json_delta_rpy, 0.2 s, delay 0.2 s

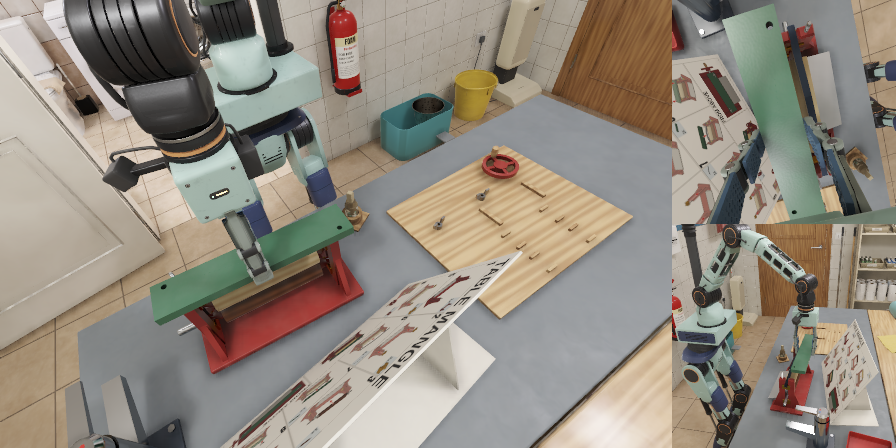R 539 -189 1054, 0 0 -100, -100 7 0, 55. Base. Camera 848 -196 1407, -60 27 -75, 52 85 -11

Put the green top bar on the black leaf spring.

{"arm": {"position": {"x": -18.0, "y": 1.0, "z": -2.7}, "grip": 0.33}}
